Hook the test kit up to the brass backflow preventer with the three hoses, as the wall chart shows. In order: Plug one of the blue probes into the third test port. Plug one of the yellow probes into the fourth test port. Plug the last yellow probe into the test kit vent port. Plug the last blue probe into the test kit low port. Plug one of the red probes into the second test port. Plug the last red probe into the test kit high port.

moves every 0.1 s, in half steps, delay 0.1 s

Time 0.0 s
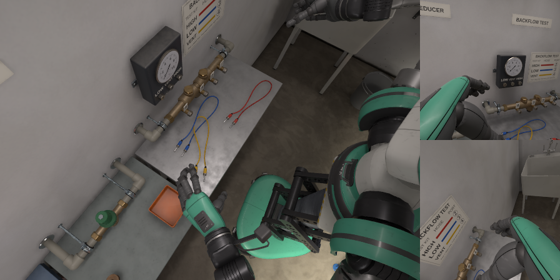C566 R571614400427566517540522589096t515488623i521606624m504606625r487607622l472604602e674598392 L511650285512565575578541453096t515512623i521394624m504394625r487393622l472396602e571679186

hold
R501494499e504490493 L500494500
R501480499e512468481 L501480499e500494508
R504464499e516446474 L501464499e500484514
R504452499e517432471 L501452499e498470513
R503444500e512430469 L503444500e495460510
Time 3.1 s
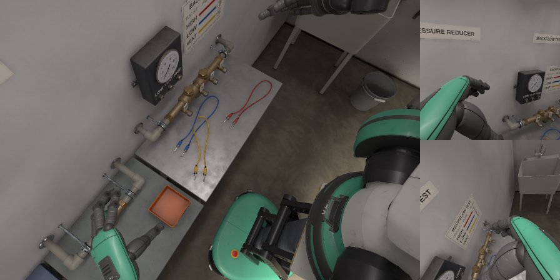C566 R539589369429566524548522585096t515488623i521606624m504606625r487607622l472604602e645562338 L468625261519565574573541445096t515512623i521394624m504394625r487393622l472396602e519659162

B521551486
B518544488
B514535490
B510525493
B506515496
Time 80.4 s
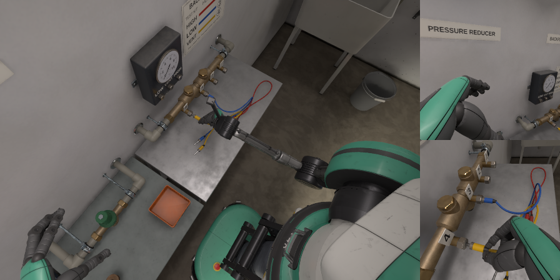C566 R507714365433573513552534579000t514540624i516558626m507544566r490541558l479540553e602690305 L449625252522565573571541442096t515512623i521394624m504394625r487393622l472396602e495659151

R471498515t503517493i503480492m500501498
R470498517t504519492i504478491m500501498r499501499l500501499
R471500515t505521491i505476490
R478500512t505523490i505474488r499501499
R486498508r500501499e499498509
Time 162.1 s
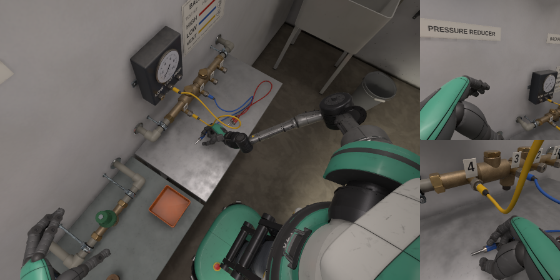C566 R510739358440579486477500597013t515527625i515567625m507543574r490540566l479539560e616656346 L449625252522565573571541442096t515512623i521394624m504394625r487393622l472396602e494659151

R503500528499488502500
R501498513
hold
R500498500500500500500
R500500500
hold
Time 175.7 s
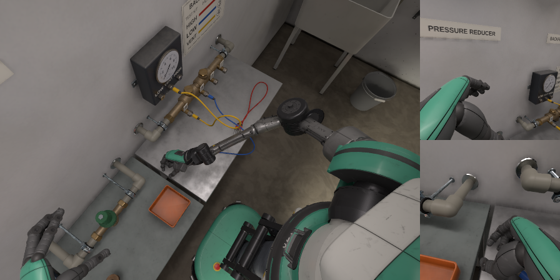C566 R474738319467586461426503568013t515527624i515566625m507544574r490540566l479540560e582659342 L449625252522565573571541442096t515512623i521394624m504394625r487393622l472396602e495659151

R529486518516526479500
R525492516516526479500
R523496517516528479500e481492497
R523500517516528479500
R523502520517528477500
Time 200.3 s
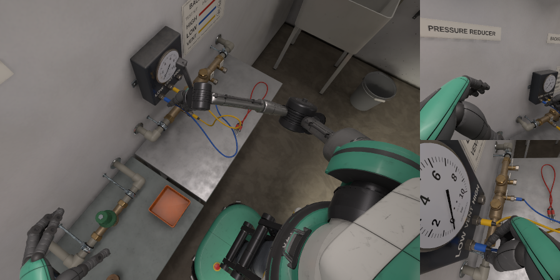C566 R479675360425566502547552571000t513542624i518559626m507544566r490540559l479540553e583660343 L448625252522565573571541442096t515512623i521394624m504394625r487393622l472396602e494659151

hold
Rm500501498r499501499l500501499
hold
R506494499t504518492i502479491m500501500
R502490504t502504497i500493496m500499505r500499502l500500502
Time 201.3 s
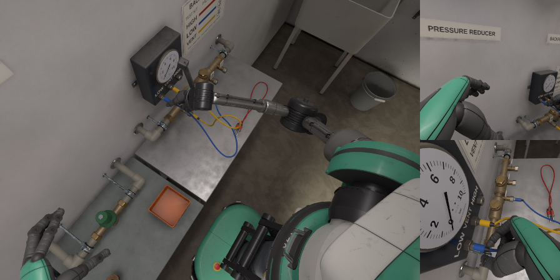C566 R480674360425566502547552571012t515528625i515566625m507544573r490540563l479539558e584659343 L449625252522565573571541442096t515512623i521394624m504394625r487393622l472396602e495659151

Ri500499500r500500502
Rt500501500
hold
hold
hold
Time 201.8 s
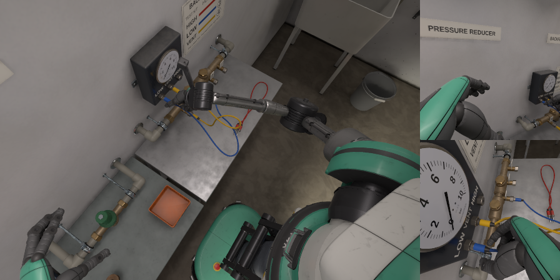C566 R480674360425566502547552571013t515527624i515567625m507544574r490540566l478539559e584659343 L449625252522565573571541442096t515512623i521394624m504394625r487393622l472396602e495659151

hold
hold
hold
R507494500
R514486500
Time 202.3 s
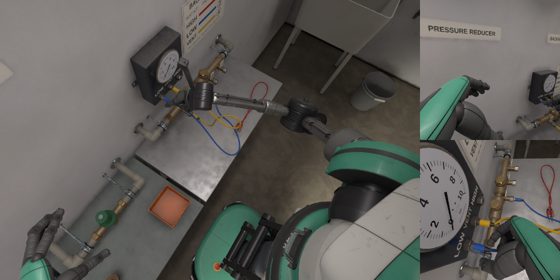C566 R480674360425566502547552571013t515527624i515567625m507544574r490540566l478539559e584659343 L449625252522565573571541442096t515512623i521394624m504394625r487393622l472396602e495659151

R525474502500498500500
R536466504501494498500
R544460505503488495500e534478522
R551456506507484493500
R551456509508478491500
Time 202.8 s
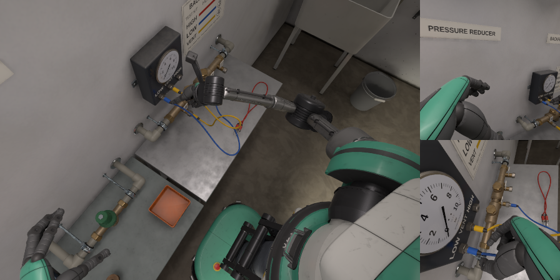C566 R489666360426568499544549575013t515527624i515567625m507544574r490540566l478539559e592655347 L449625252522565573571541442096t515512623i521394624m504394625r487393622l472396602e495659151

R553462510510472488500
R554468516513468487500
R557474522512466489500
R562484530511466490500
R563494535511466490500
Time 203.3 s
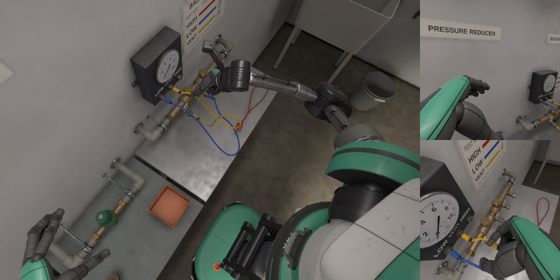C566 R504658364435575488526537589013t515527624i515566625m507544574r490540566l478539559e609647351 L449625252522565573571541442096t515512623i521394624m504394625r487393622l472396602e495659151

R565504539511466490500
R567514543513466491500e604428497
R567524543513464491500e605402491
R566532542512464493500e592370483
R561538539512466493500e568344475
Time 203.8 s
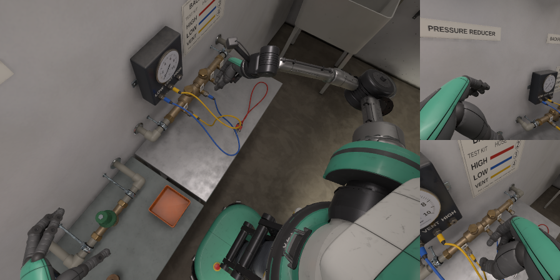C566 R522662374448582478498525597013t515527624i515566625m507544574r490540566l478539559e635625349 L449625252522565573571541442096t515512623i521394624m504394625r487393622l472396602e494659151

R557544534510466495500e540356471
R553552529512466496500
R551558528513466499500
R549568520513466499500
R544570514513464499500
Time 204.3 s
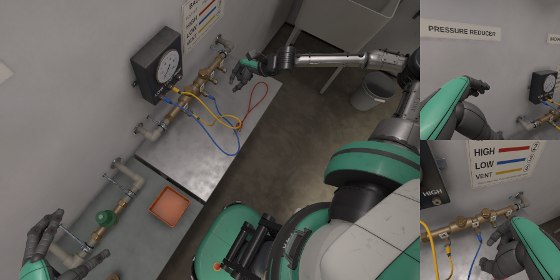C566 R537676381459587473469515594013t515527624i515566625m507544574r490540566l478539559e641602344 L449625252522565573571541442096t515512623i521394624m504394625r487393622l472396602e494659151

R536574504511464498500
R527576496511466498500
R521582485511466498500
R516586479510464499500
R509592470510464499500
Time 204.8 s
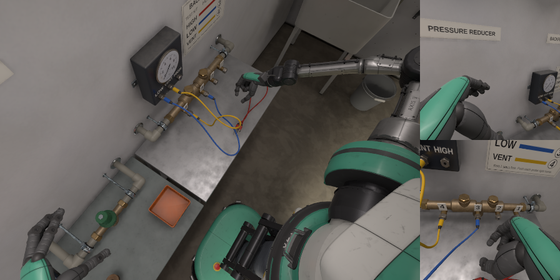C566 R545697380470591471441506580013t515527624i515566625m507544574r490540566l478539559e640609346 L449625252522565573571541442096t515512623i521394624m504394625r487393622l472396602e494659151

R502594463510466499500
R495594459507468500500
R493590460507470500500
R489586462507476500500
R488580466504482500500
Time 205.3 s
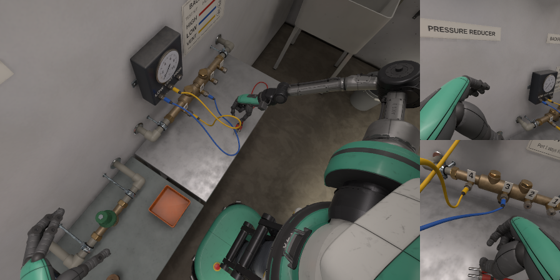C566 R545722371479593470420502560013t515527624i515566625m507544574r490540566l478539559e637628348 L449625252522565573571541442096t515512623i521394624m504394625r487393622l472396602e494659151

R488566474503490499500
R490552482503496499500
R492534490
R496522495
R499510497
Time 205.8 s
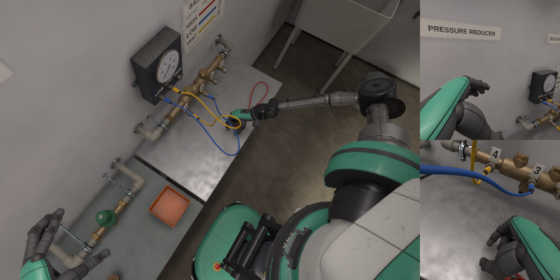C566 R542736365482594471416501555013t515527624i515566625m507544574r490540566l478539559e635640346 L449625252522565573571541442096t515512623i521394624m504394625r487393622l472396602e494659151

hold
hold
hold
R501508503
R500518504
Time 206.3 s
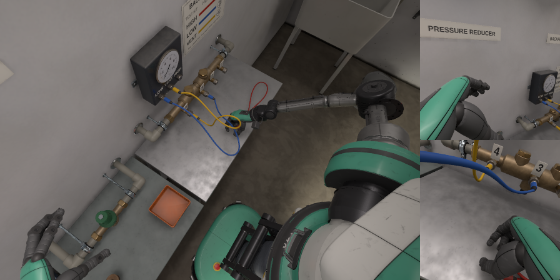C566 R542738365481594471416501555013t515527624i515566625m507544574r490540566l478539559e635641346 L449625252522565573571541442096t515512623i521394624m504394625r487393622l472396602e494659151

R500522507
R499520509502500501500
R497516512
R494510513500502500500
R491504518500504500500
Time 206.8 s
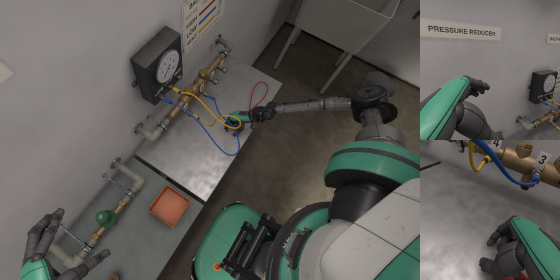C566 R541742368481594471417500555013t515527624i515566625m507544574r490540566l478539559e633646345 L449625252522565573571541442096t515512623i521394624m504394625r487393622l472396602e494659151

R489502521500506500500
R489500524500508500500
R492500523500510500500
R493500526502512501500
R493500526503512499500
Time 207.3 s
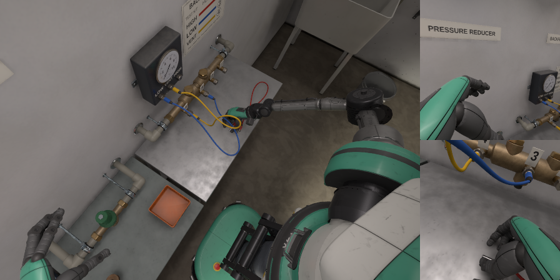C566 R539743374479594473421500562013t515527625i515566625m507544574r490540566l478539559e631648345 L449625252522565573571541442096t515512623i521394624m504394625r487393622l472396602e494659151

R494500520501512498500
R500500514500510500500
R507500507500508500500
R512498500500506500500
R507498497500504500500
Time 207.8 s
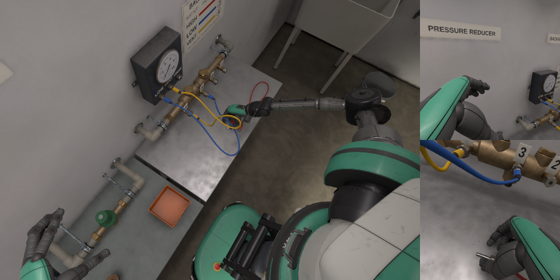C566 R539743377477594475427500568013t515527624i515566625m507544574r490540566l478539559e631648345 L449625252522565573571541442096t515512623i521394624m504394625r487393622l472396602e494659151

hold
hold
hold
R505498496504494498500
R510498492509490494500
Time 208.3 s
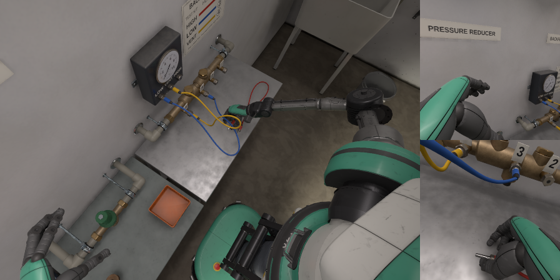C566 R540743377478594476426500567013t515527624i515566625m507544574r490540566l478539559e631648345 L449625252522565573571541442096t515512623i521394624m504394625r487393622l472396602e494659151

R512496496514486490500
R512496500516482486500
R512498510519482486500
R513500518521484485500
R508502517519488489500
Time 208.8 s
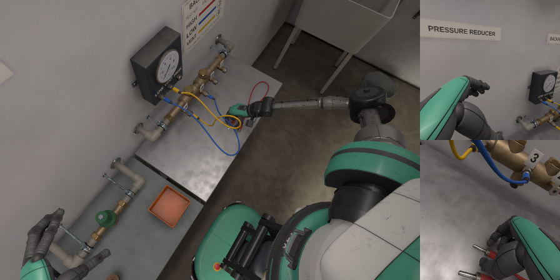C566 R544742379492599488417500556013t515527624i515566625m507544574r490540566l478539559e632646346 L449625252522565573571541442096t515512623i521394624m504394625r487393622l472396602e494659151

R506504513514492490500
R505504510509494494500
R502502508
R501502503503498499500
hold
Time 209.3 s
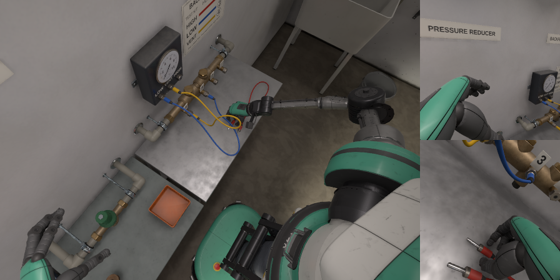C566 R545743381497600496415500552013t515527624i515566625m507544574r490540566l478539559e632647345 L449625252522565573571541442096t515512623i521394624m504394625r487393622l472396602e494659151

hold
R500500500
Rt500503500i500497500
R499504502t500505500i500495500
R499506502t500505500i501495500
R500506500t500505500i501494500
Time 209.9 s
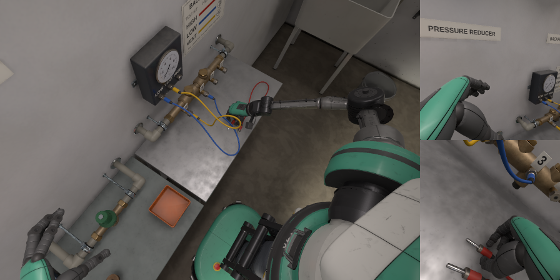C566 R544743382497600496415499552007t515531625i515563626m507544574r490540566l478539559e631647345 L449625252522565573571541442096t515512623i521394624m504394625r487393622l472396602e494659151

Rt500505500i501494500
Rt500505500i501494500
Rt500503500i501493500
Rt500505498i501493498
Rt501512495i502486494m500500498r500501498l501501498
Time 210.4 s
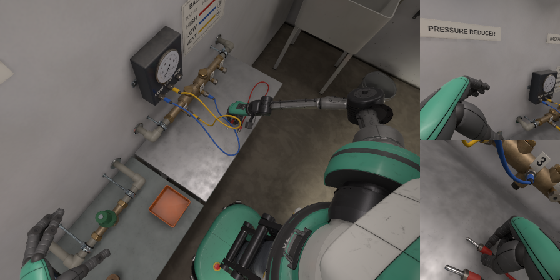C566 R544743382497600497415499552003t515534625i516560627m507544574r490540566l478539559e631647345 L449625252522565573571541442096t515512623i521394624m504394625r487393622l472396602e494659151

Rt502520492i504480491m500500497r500500497
Rt502520492i503480491l501500497
Ri503481492m500500497r500500497l500500498
Rm500500497r500500497l500500498
Rm500500497l500500498
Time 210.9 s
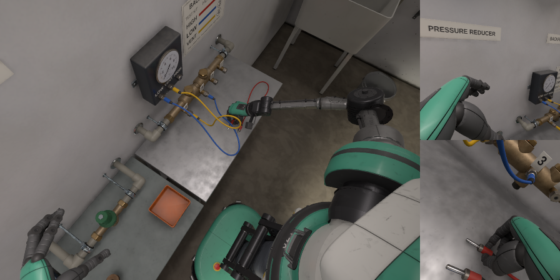C566 R544744382497600496415499552001t515535624i516558625m507544570r490540561l479540556e631647345 L449625252522565573571541442096t515512623i521394624m504394625r487393622l472396602e494659151

Rm500500497r500500497l501501498
Re502512494
Rt503519493m500500497r500501497l500501498e508524484
R502506497e511534479
Rm500500497r500501498l500500498e512538474
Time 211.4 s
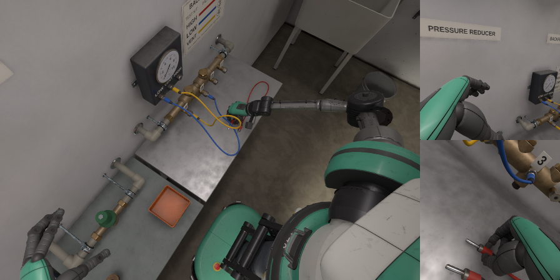C566 R544744382497600496415499552001t515535624i516558625m507544566r490541558l479541553e633651343 L449625252522565573571541442096t515512623i521394624m504394625r487393622l472396602e495659151

R499506497e510544469
Re509548463
Rm500501498r499501499l500501499e507552459
R501504498e503556454
Re499558450
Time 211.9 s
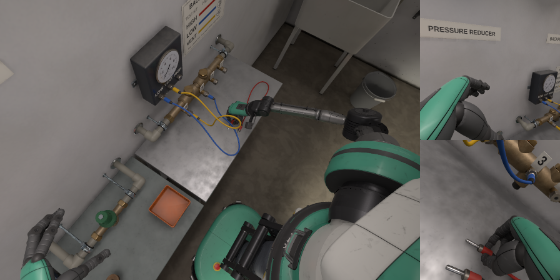C566 R544744382497600496415499552001t515535624i516558625m507545563r490542556l478541551e635663333 L449625252522565573571541442096t515512623i521394624m504394625r487393622l472396602e495659151

Re491560447
Re485558445
Re483544456
hold
Rt504520493i503482493r500501499
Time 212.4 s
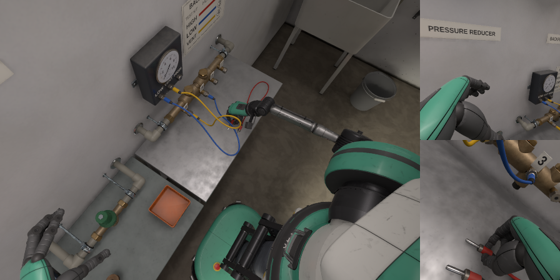C566 R544744382497600496415500552001t515535624i516558625m507545562r490542556l478542551e632675323 L449625252522565573571541442096t515512623i521394624m504394625r487393622l472396602e495659151

hold
hold
R503504499492500502500
R503504502484500506500t503516494i501485494
R504506505476502511500t503513495i500487495
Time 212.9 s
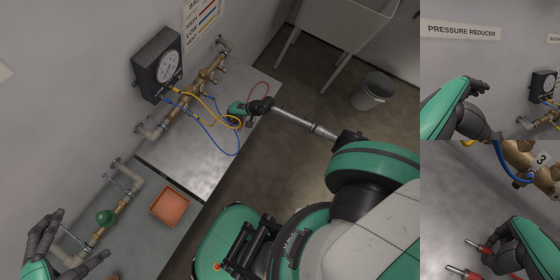C566 R545744382495599491415500552001t516535624i518558626m507545562r490543556l478542551e632674324 L449625252522565573571541442096t515512623i521394624m504394625r487393622l472396602e495659151

R504506505473504513500t503511496i500489496
R506506506470504517500t503511497i501491497
R506506506469504518500t503510498i501492498
R506506506469504518500t502509498
R504508505470504517500i501493498
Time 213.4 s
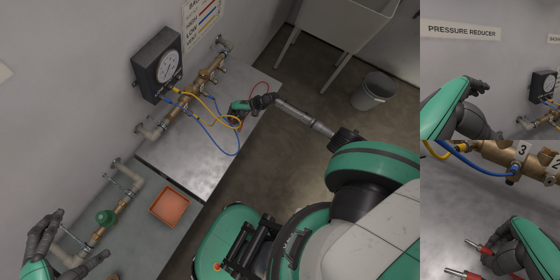C566 R545744382479592467417501555002t517535624i516558626m507545562r490543556l478542551e627675325 L449625252522565573571541442096t515512623i521394624m504394625r487393622l472396602e495659151

R505508503472502518500
R505508503471502519500t501508498i501493498m500500501
R503508502469504518500r500500501
R503506502470504517500l500500501
R503506502476502515500
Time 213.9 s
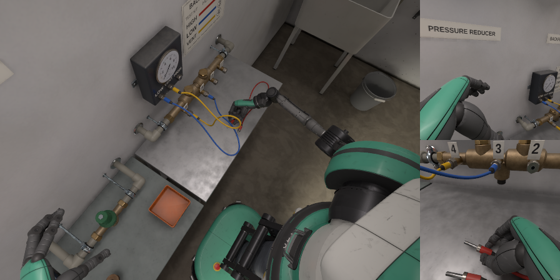C566 R545744383463575446418501557003t517535625i516559626m507545563r490543556l478542551e618677328 L449625252522565573571541442096t515512623i521394624m504394625r487393622l472396602e495659151

R502506501482502513500i501493498m500499501
hold
R501502498496500502500
hold
hold
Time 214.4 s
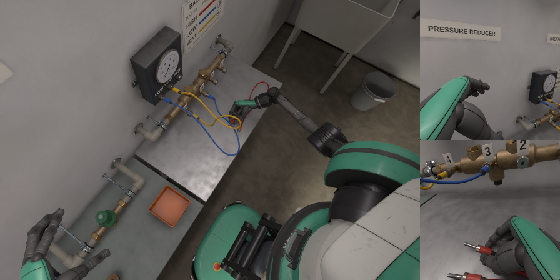C566 R545744383458568440418500558002t517535625i516559626m507544564r490543557l478542552e613676329 L449625252522565573571541442096t515512623i521394624m504394625r487393622l472396602e495659151

R500498500t500509497i501491497
R501492503t500510497
R503484507498502499500i501490497m500501499
R504474512498506499500r500500499l501500499
R507466519498512496500t500510497
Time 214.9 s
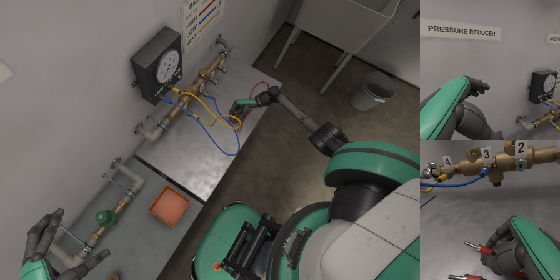C566 R546741384457568440419501559002t516535624i516559626m507545563r490543557l478542552e615676329 L449625252522565573571541442096t515512623i521394624m504394625r487393622l472396602e495659151

R508462521494516494500
R508466521491524492500
R507468523489530491500
R506470520489534491500
R503474518489534491500
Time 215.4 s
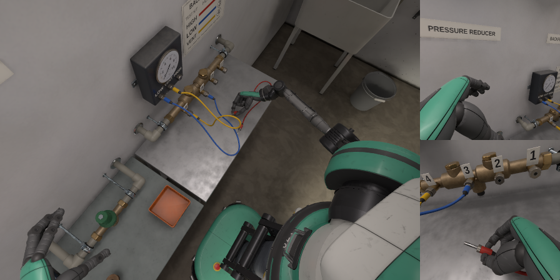C566 R547733390449567446436512575002t516535624i516559626m507545563r490542556l478542551e625675327 L449625252522565573571541442096t515512623i521394624m504394625r487393622l472396602e495659151

R502476515489534491500
R500476514488534490500
R500476514488534490500e536480504
R499476516489536491500
R499478513489536491500
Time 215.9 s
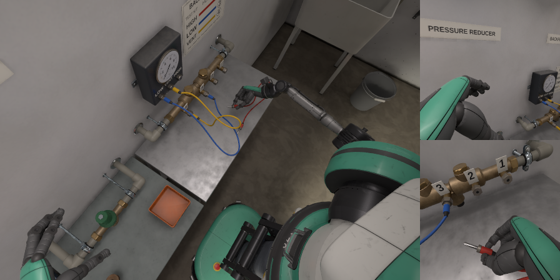C566 R547726395440567457464525590002t515535624i516559626m507545563r490542556l478542551e634670326 L449625252522565573571541442096t515512623i521394624m504394625r487393622l472396602e494659151

R497478512488534490500
R494480513488534490500
R494480513488536490500
R494482510488536490500
R494482510488534490500
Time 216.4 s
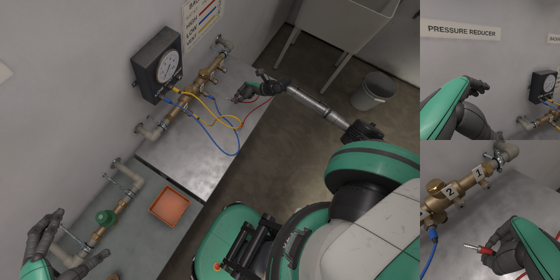C566 R546721398434568469496537593002t515535624i516559626m507545563r490542556l478542551e637667328 L449625252522565573571541442096t515512623i521394624m504394625r487393622l472396602e494659151

R492482512488534490500
R491484511489536488500
R491486511490536489500
R489486510489536491500
R489486510488534490500
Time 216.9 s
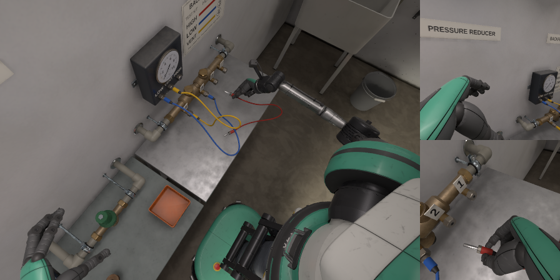C566 R544717402433572483528546584002t515535624i516559626m507545563r490542556l478542551e633667331 L449625252522565573571541442096t515512623i521394624m504394625r487393622l472396602e494659151

R487486509489532491500
R486488510491528492500
R486488510493522493500
R487490509496514495500
R490494505497508498500
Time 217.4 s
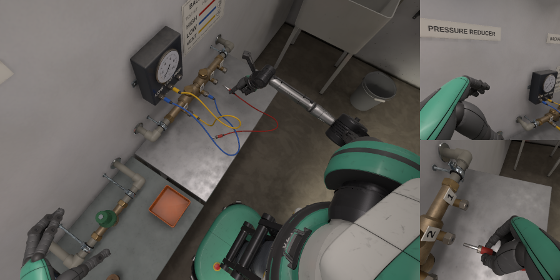C566 R540714405435575493549549572002t515535624i516559626m507545563r490542556l478542551e625668334 L449625252522565573571541442096t515512623i521394624m504394625r487393622l472396602e494659151

hold
hold
hold
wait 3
R497502501
R495502504t503510497r500501500e497494505
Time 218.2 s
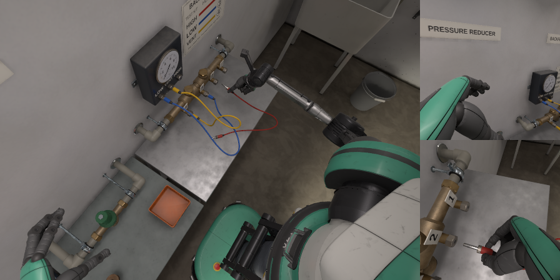C566 R540714405435575493550550571002t515535624i516559626m507545563r490542556l478542551e624669334 L449625252522565573571541442096t515512623i521394624m504394625r487393622l472396602e494659151

R492504505
R491502506
R491506504
R491506504
R491504504
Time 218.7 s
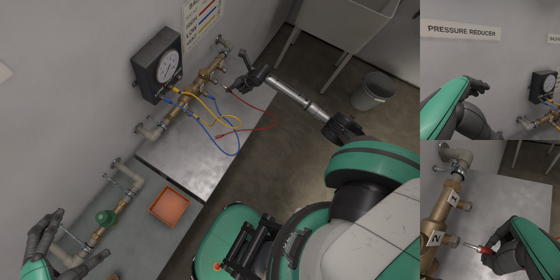C566 R538715406435575493550550571002t515535624i516559626m507545563r490543556l478542551e621668335 L449625252522565573571541442096t515512623i521394624m504394625r487393622l472396602e495659151

R491504504
R491504504
R490502505
R491498506
R494494506
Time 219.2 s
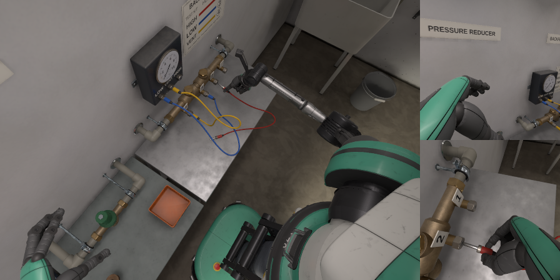C566 R535716408435575493550550571002t515535624i516559626m507545563r490543556l478542551e618669336 L449625252522565573571541442096t515512623i521394624m504394625r487393622l472396602e495659151

R496490502
R499490502
R499488502
R498488503
R495490504
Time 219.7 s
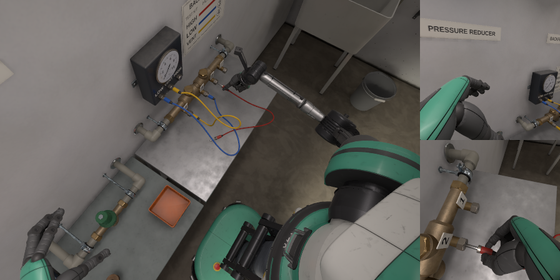C566 R534714408435575493550550571002t515535624i516559626m507545563r490543556l478542551e617668337 L449625252522565573571541442096t515512623i521394624m504394625r487393622l472396602e495659151

R493494503
R496496502
hold
hold
hold
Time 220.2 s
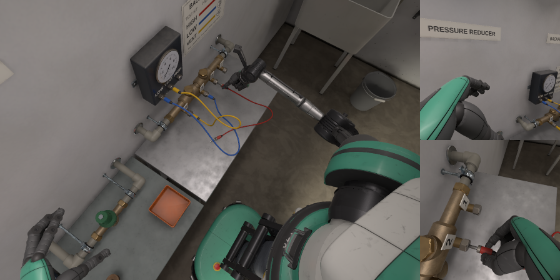C566 R533713409435575493550550571002t516535624i516559626m507545563r490543556l478542551e617668337 L449625252522565573571541442096t515512623i521394624m504394625r487393622l472396602e495659151

R498502499502502501500t501507498i501491497
R497504498504502505500t501505499i501493498m499500501r500500501l500500501
R496506495506504506500t501504499i501494498m499499502r500499502l500499502
R498506496506506506500i501495498m500499503r500499503
R498508496503504507500t501503499i500496499m500499504r500499503l501499503
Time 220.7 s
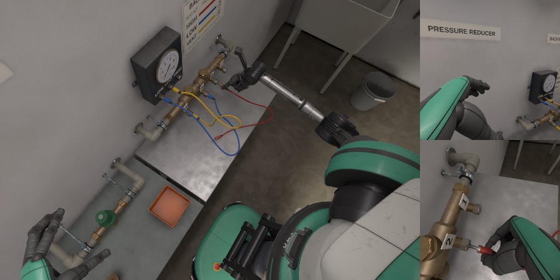C566 R533714409432573497550549571002t515535624i516559626m506544565r490542558l478541552e618669336 L449625252522565573571541442096t515512623i521394624m504394625r487393622l472396602e495659151

R496508495503502507500r500499503
R497506498502502504500m500500503l501499502
Rt501502500m500500503r500499502l500499502
R498502499t500502500i500496499
Rm500500502r500499502
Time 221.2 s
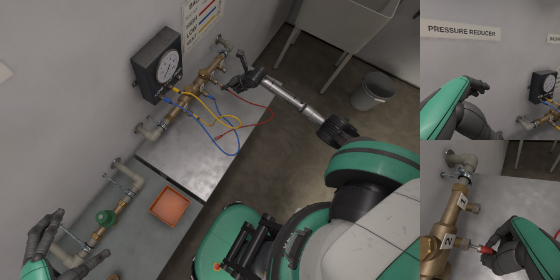C566 R533715408430571499550550571002t516534625i516559626m507544569r490541562l478539556e619670334 L449625252522565573571541442096t515512623i521394624m504394625r487393622l472396602e495659151

R498500499499500497500t500505498i501495498l500500501
R499494502495496492500t501510497i502490497r499500500
R498490506493492488500t501511496i502489496m500500497r500501497l501501498
R493492507495494490500r500500497
R488494507497496493500t501511496i502486495r500500497
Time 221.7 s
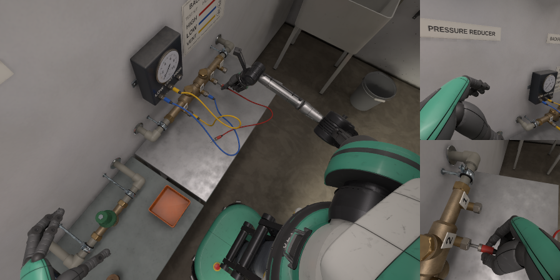C566 R532714409435576494551549571000t515537624i516558625m507544568r490541560l479540555e616669337 L449625252522565573571541442096t515512623i521394624m504394625r487393622l472396602e495659151

R487496506t502513495i503484494m500500497r500501497l500501498
R486496507t502515495i503482493m500500497r500501497l500501498
Rt504517494i504479492m500500497
R491496504t504519493i504477490m500500497r500501498l500501498
Rt505520492i504476489m500501498
